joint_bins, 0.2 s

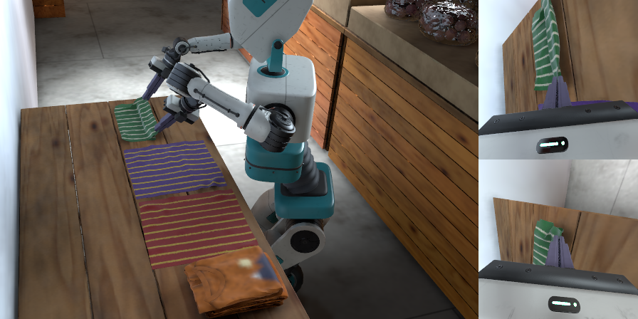R joints 85 75 -90 93 -88 51 -96, 575 -409 842, 53 21 -82, -76 -31 -57, 2. L joints 112 -13 -118 98 -121 59 52, 473 -161 842, 64 -24 -73, -76 -31 -57, 2. Torso joints 262. Base. Camera 99 1638 1864, 3 -85 -53, -100 -7 6

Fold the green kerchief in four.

124 136 126 135 128 123 126 6 116 126 134 129 119 140 130 4 128 128 128 128
